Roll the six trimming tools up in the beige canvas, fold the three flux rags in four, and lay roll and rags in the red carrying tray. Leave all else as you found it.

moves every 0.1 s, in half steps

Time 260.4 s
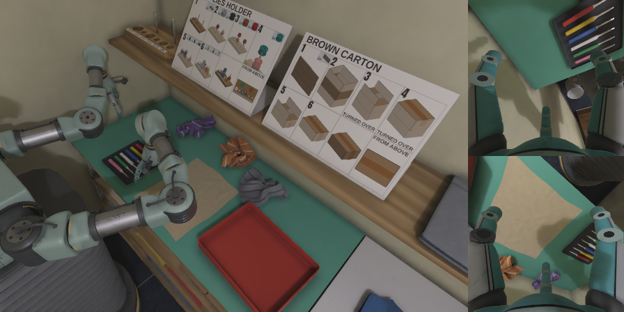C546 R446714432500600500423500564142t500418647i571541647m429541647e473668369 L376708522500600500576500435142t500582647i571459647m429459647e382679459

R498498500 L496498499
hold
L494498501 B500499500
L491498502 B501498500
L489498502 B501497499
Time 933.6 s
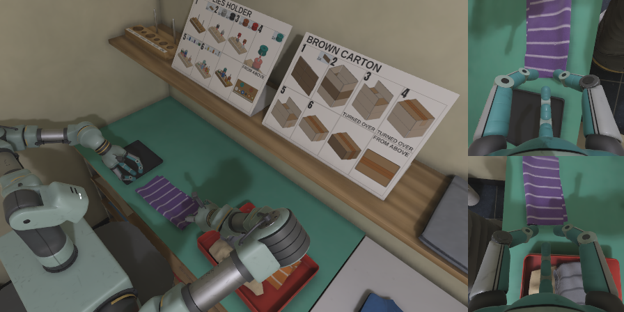C546 R484730401460573555591523535029t500477647i519511647m481511647e533636327 L416737451559580494482505402028t500522647i519489647m481489646e317679428

R523480497484534527500 L523492488492484509500
R523480499484534527500 L525492489492484509500
R523482499484534527500 L523492488492484509500
R523482499484536527500 L525492487492484507500
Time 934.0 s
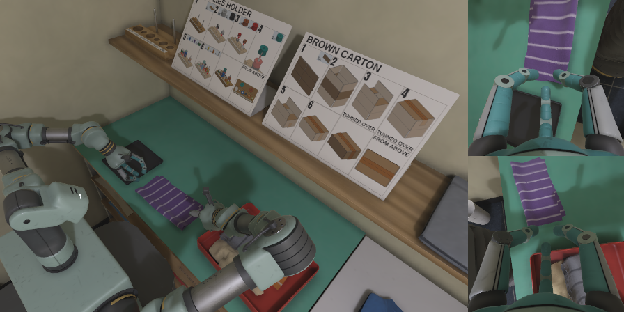C546 R488728401459572556591540514029t500477647i519511647m481511647e535636322 L420736450556583495491500400028t500522647i519489647m481489646e320679431

R521482496484536527500 L523494486492482507500
R521484496484536527500 L525494487492482507500
R521484496484534527500 L526494485494482509500
R523484499484534529500 L526494485494482509500
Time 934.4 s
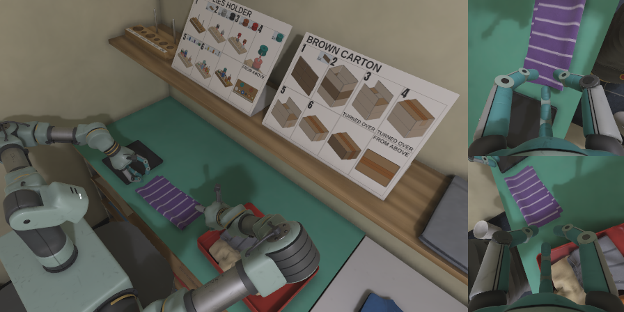C546 R491725401460571558584554492029t500477647i519511647m481511647e536635319 L424736448553585497501496400028t500522647i519489647m481489646e324678435

R523484499484534529500 L526496485494482509500
R523484497484534529500t500499500i501501500m499501500 L526496485492480509500
R521484496484534527500 L528496483492480509500
R523486497486534528500t500499500m499501500 L530498482492478509500
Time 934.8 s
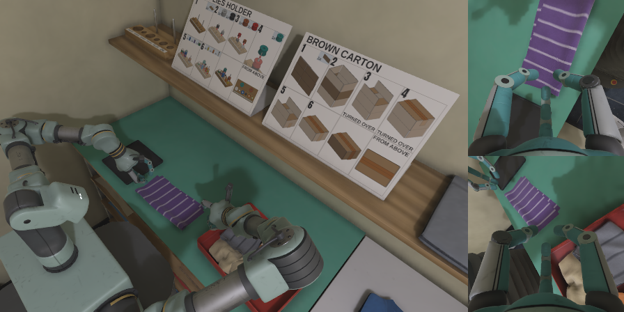C546 R495723401459570559570565472030t500477647i520512647m480512647e537635316 L428736446549587499512492401028t500522647i519489647m481489646e329678439

R524486495486536528500t500499500 L533498480492478509500
R524486495486536530500t500499500i501500500m499500500e505500487 L535498479494476511500m499500500e556490536
R524486495486534530500 L537498479494474511500e562488537
R524486495486534530500t500499500i502501500m499500500 L537500477493472513500
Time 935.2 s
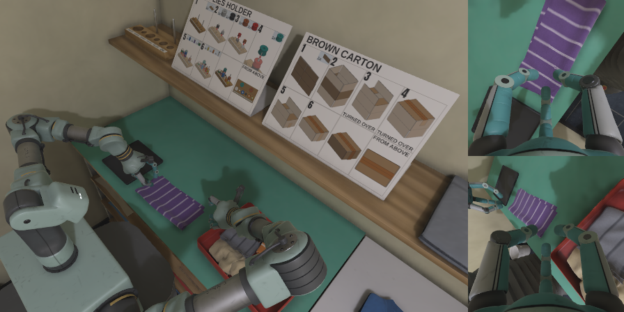C546 R499721401460568562552572454032t500476647i521512647m479512647e538634313 L433736443544590501526489404028t500522647i519489647m481489646e338677444

R524486495488534530500 L538502475493472513500
R524486495488534530500t500499500m499501500 L538502473493470513500
R524486495487534532500 L540502474494470511500
R523486497487534532500t500499500m499501500 L541502472494470511500t500501500
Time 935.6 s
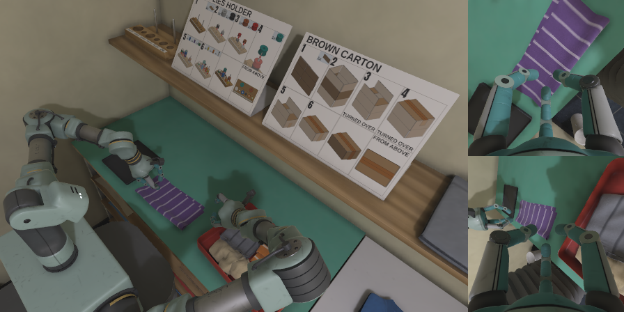C546 R503719400461566564529575441035t500475647i522513647m478513647e539634310 L439737439537593504542488410028t500522647i519489647m481489646e349676450

R521488496487534532500 L539502471494470509500
R519490498487534532500t500499500i501500500 L539502471496470509500
R515492499487534532500m499500500 L537502471496468507500
R512494500487534532500t500499500 L537504471499470506500
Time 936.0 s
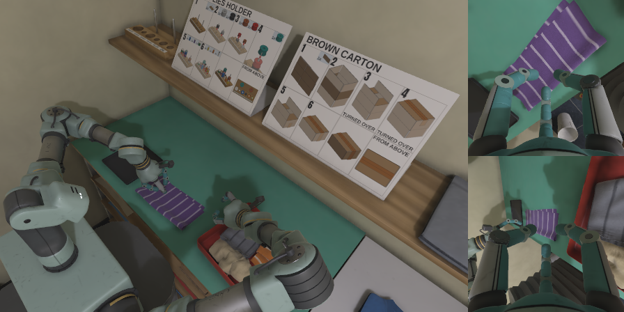C546 R506718400462563567503573432036t500474647i523513647m477513647e540635307 L446738435531595507557488419029t500523647i519489647m481489646e361675454

R510496502485532532500 L535504470499470504500
R509496504485532532500i501501500m499501500 L532504472500470502500
R507496506485530532500i501501500 L530504472500470502500
R505496505487532532500t500499500i501501500 L527506469500472502500i501500500m499500500e568498508
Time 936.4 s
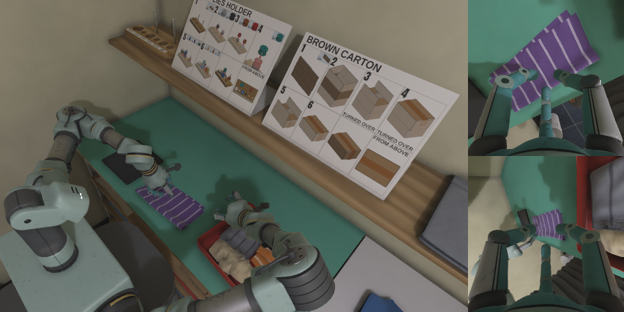C546 R508717401463562569477566428038t500473647i524513647m476514647e540635307 L451739431527596512571488430029t500523647i519489647m481489646e373676456

R505498505487530532500i501500500 L525508466502472500500
R505498505487532534500i501500499 L524508464502472500500
R505498507487530534500m499500500 L524508464502472500500
R505498507485530534500t500499500e495500513 L522510464500472500500
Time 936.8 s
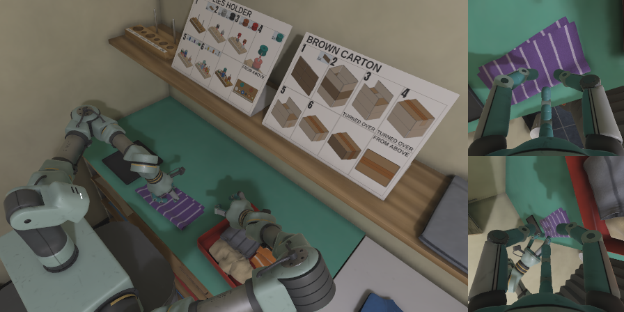C546 R509717402463560571453554430040t500472647i524514647m476514647e541637307 L455740426524596516581489442030t500523647i520489647m480489647e384676457

R505500507485530534500i500501500 L520512461500472500500
R503500507485530534500i500501500e495500515 L518512461500470500500t500501500i500499500m500499500
R501500506487530534500 L517512459502470500500
R501500506486530536500t500499500i501501500m499501500 L517512459502472500500
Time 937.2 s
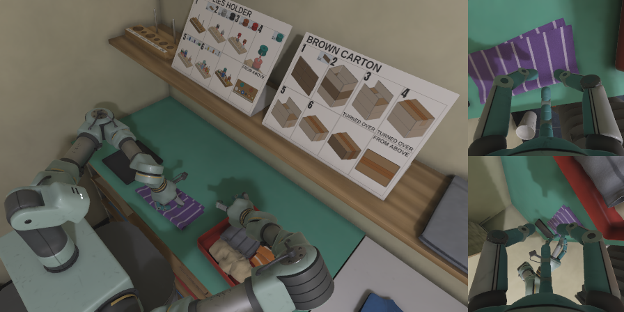C546 R510717404464559572433537436041t500471647i524514647m475514647e540637308 L458743420521596520589489456031t500523647i520488647m480488647e396678456

R500500508486530536500 L515514456500472500500
R500500508486528536500 L515516456500472500500
R498502510486528536500i501500500 L511516455500470500500
R496502509487528534500 L511516457500472500500
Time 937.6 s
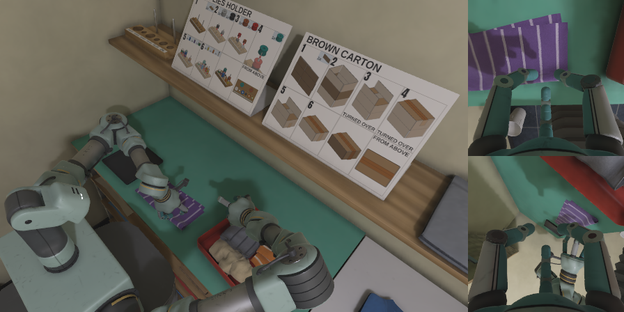C546 R510718406464557573418517446043t500470647i525515647m474515647e541638309 L461745413517596523595490471031t500524647i520488647m480488647e407681454

R496502507490524531500e509522504 L508514461500476500500
R497502505493520523500e510522500 L507510469500480500500
R497502504495512515500e508518502 L504506480
R496498501
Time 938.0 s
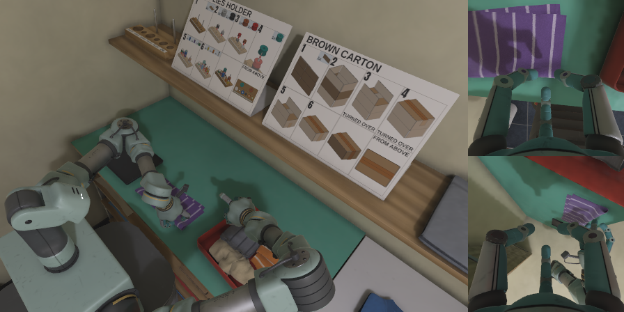C546 R510718407464556575411502455043t500470647i526515647m474515647e542641309 L462748408515596525598490482031t500524647i520488647m480488647e415683451

hold
hold
hold
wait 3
R496500501 L496498499
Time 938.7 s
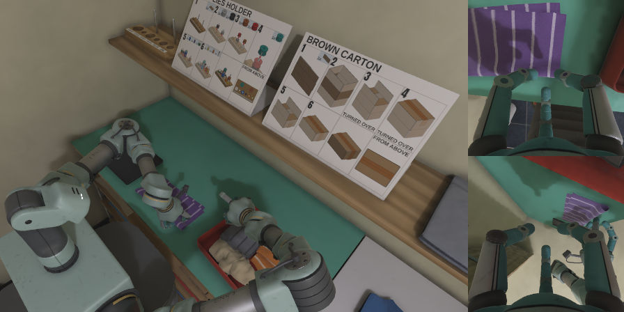C546 R510718407464556575410500457043t500470647i526515647m474515647e543642308 L462748408514596526598490484031t500524647i520488647m480488647e416683451

hold
hold
R496498499
L498498500
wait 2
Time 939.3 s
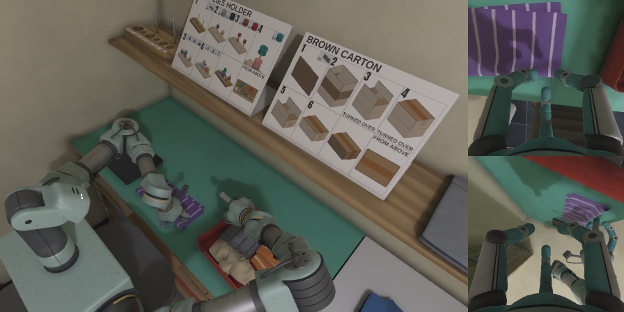C546 R510719407464556575410500456043t500470647i526515647m474515647e543642309 L462748408514596526598490484031t500524647i520488647m480488647e416683451

L500504498
L501510496
L503520495
L505526495
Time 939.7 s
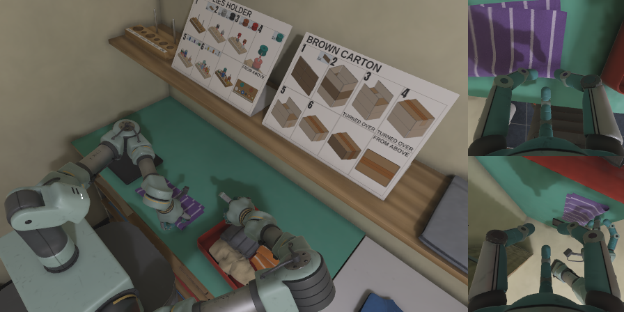C546 R510719407464556575410500456043t500470647i526515647m474515647e543642309 L462750407514596525598490483031t500524647i520488647m480488647e416685450

L505530495
L503532496e507512495
L501528496e509506494
L500520498e507496497
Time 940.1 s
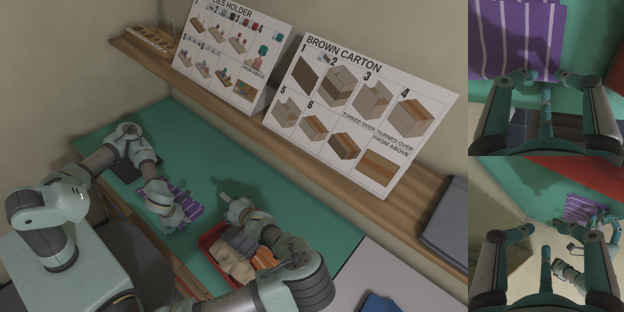C546 R510719407464556575410500456043t500470647i526515647m474515647e543642309 L463756407514596526598490484031t500524647i520488647m480488647e418687450

L498512498e502502498
hold
hold
hold
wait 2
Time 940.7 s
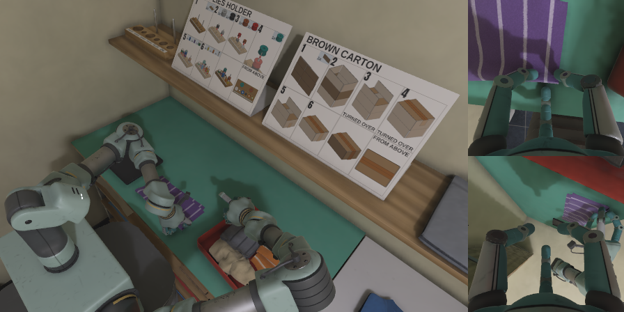C546 R510719407464556575410500456043t500470647i526515647m474515647e543642309 L463757407514596526598490484030t500523647i520488647m480488647e418687450

Lt500499500i500501500m500501500
hold
Lt500498499i497502499m503502499
Lt500492497i489506496m510506496
L498500500t500498499i497502499m503501499
Lt500493497i492505496m508505496
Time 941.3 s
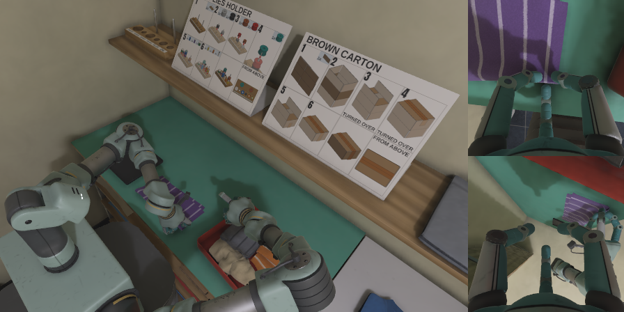C546 R510719407464556575410500456043t500470647i526515647m474515647e543642309 L463757407514596526598490484018t500519645i514492645m486492644e418687450

Lt500489496i487507493m513507493
Lt500491497i489506495m511506495
Lt500489495i487507492m513507492
Lt500492497i491505495m510506495
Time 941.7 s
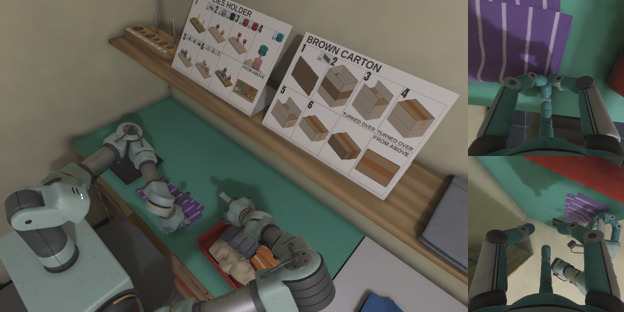C546 R510719407464556575410500456043t500470647i526515647m474515647e543642309 L463757407514596526598490484001t500510642i506498640m493496641e418687450

Lt500490495i488506493m513507492
L498500498t500490495
Lt500488494i487506492m515509490
Li488506492
L498500500t500489494i488505493m514508491
Lt500490495i490504494m513507492
Lt500491496i492503496m511506494
Lt500493497i493502497m509505495
Lt500494497i495502498m507505496
Lt500496498i497500499m505503497
Lt500495498i496501499m506504497
Lt500487493i487506492m515509490
Lt500480487i479511483m523514481
Lt500479486i478511482m524514480
hold
Li479510483
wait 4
Lt500481489i481509486m522513483
Lt500483490i482508488m520512485
Lt500485491i485507490m518511487
L498500500t500492496i493501497m509506495
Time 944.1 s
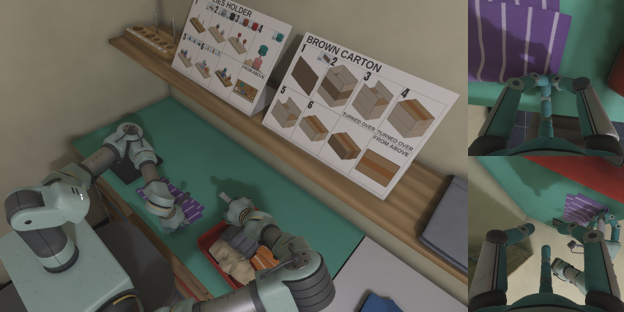C546 R510719407464556575410500456043t500470647i526515647m474515647e543642309 L463757407514596526598490483000t500510644i504500641m493496643e418687449

Lt500504501i506494504m496498502
L498498500t500508502i511491505m492495503
Lt500508502i512490505m490495503
Lt500505501i511491504m491496503
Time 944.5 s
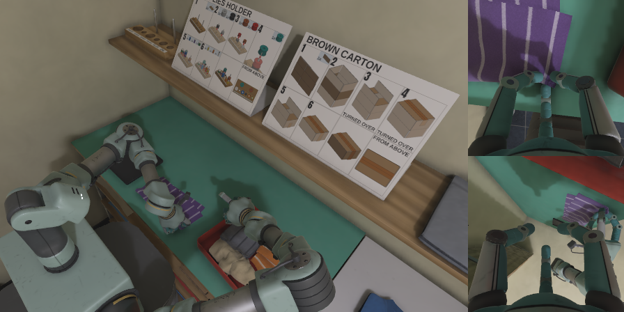C546 R510719407464556575410500456043t500470647i526515647m474515647e543642309 L463757407514596526598490484017t500517646i514492646m486492646e418687449

Lt500504500i506496501m494497501
L498494500i502499500m498499500
Lt500504500i502499500m497498500
L498492500
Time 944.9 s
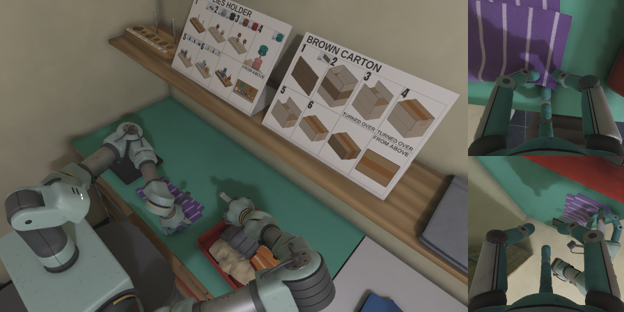C546 R510719407464556575410500456043t500470647i526515647m474515647e543642309 L463757407514596526598490484026t500521646i518489647m481489647e418687450

L496480501t500503500i503499500m497498500
L491456506
L484442517
L478442528498500498500
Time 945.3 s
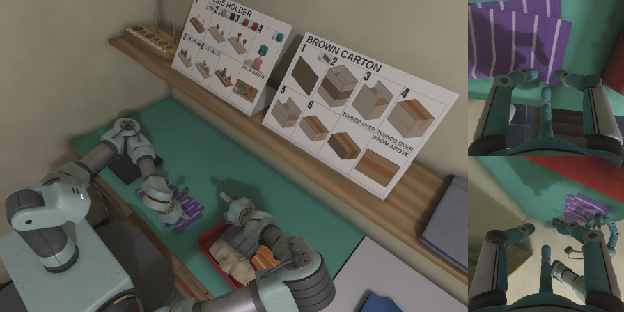C546 R510719407464556575410500456043t500470647i526515647m474515647e543642309 L462750409514596526598490483031t500523646i521488647m479488647e416683451

L473454543497500495500
L465464560493502492500
L458472573490502490500
L452478584488502487500
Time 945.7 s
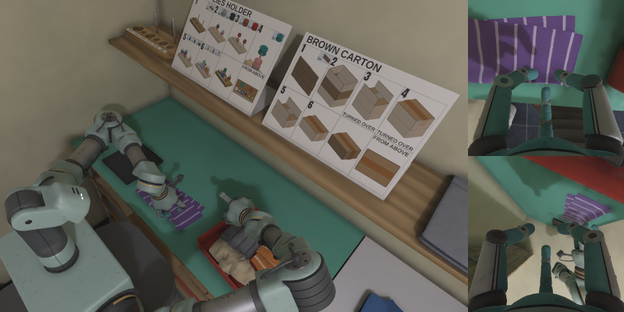C546 R510719407464556575410500456043t500470647i526515647m474515647e543642309 L457745418518596521597485483031t500523646i521488647m479488647e401679455

L448482585488502487500
L442488582490502488500
L438490573
L434496564
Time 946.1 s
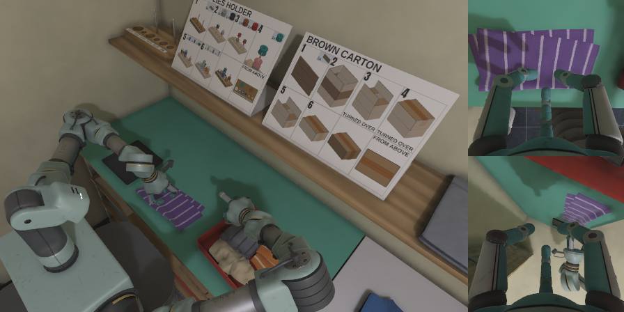C546 R510719407464556575410500456043t500470647i526515647m474515647e543642309 L448743431524596516596478483031t500523646i521488647m479488647e375680456

L432498553500500498500
L429502546502500498500
L426504540504500499500
L421508537505500497500
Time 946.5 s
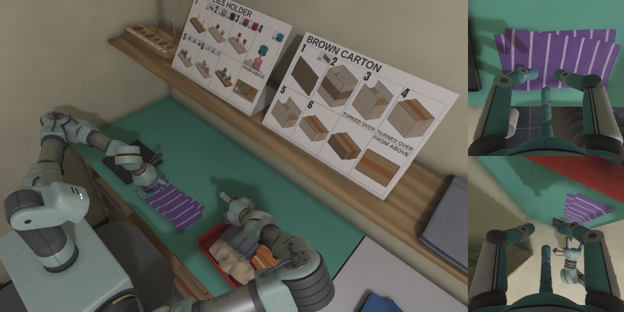C546 R510719408464556575410500456043t500470647i526515647m474515647e543642309 L436744440525595517596477483031t500523646i521488647m479488647e358680453

L418510532507500497500
L413514527509498498500
L418514520508498500500
L430514514508498500500
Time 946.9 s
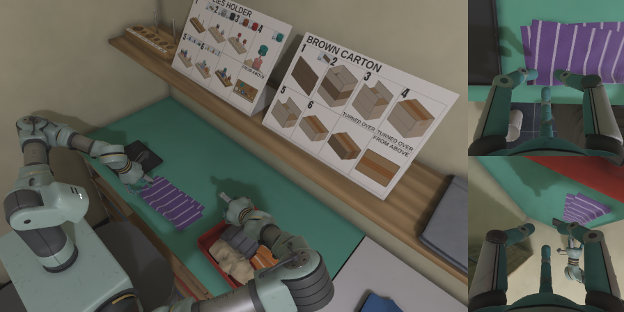C546 R510719408464556575410500456043t500470647i526515647m474515647e543642309 L423746444527594521596477483031t500523646i521488647m479488647e341681446

L449510508
hold
L488500500502500500500
hold
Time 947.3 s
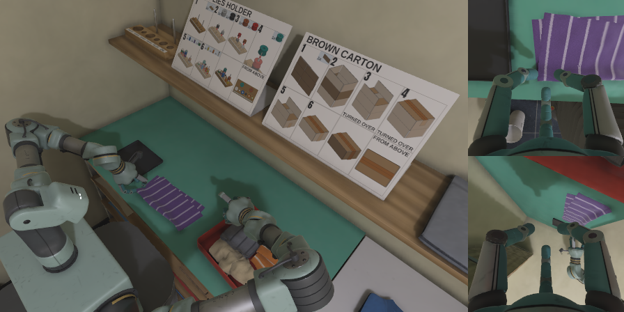C546 R510719408464556575410500457043t500470647i526515647m474515647e543642309 L418748445527594523596477482031t500523646i521488647m479488647e334681442

hold
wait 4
L502496498
hold
hold
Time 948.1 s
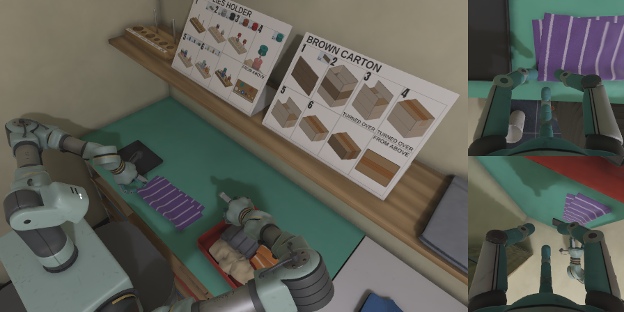C546 R510719408464556575410500456043t500470647i526515647m474515647e543642309 L418748446527594523596477482031t500523646i521488647m479488647e334681442

hold
L499502496
L499506494
L500514492
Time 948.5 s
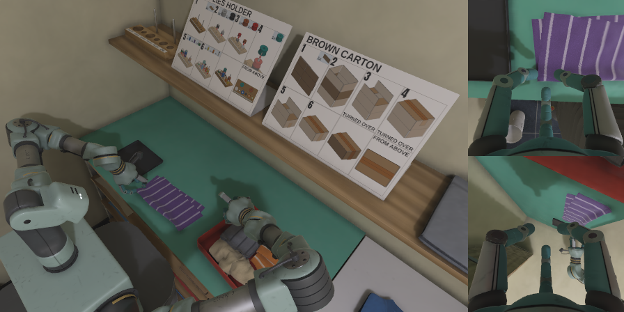C546 R510719408464556575410500456043t500470647i526515647m474515647e543642309 L418748445527594523596477482031t500523646i521488647m479488647e334681442

L500520492
L500524492
L499524494
L501524496
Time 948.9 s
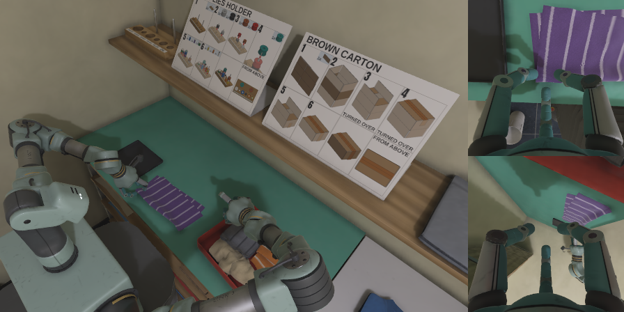C546 R510719408464556575410500457043t500470647i526515647m474515647e543642309 L418752445527594523596477482031t500523646i521488647m479488647e335682443

L502524498
L504520501
L504514501
L502508500
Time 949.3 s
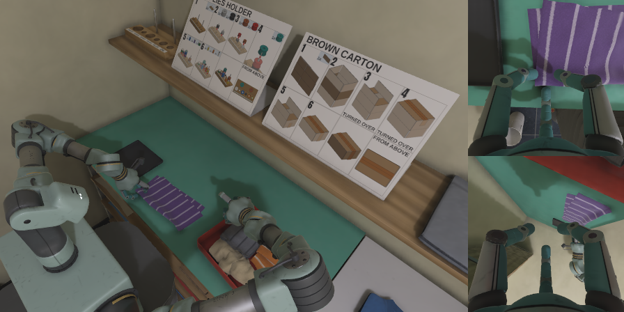C546 R510719408464556575410500457043t500470647i526515647m474515647e543642309 L419756445527594523596477482031t500523646i521488647m479488647e336683443

hold
hold
hold
Lt500496500i496502500m504502500
Li495503500
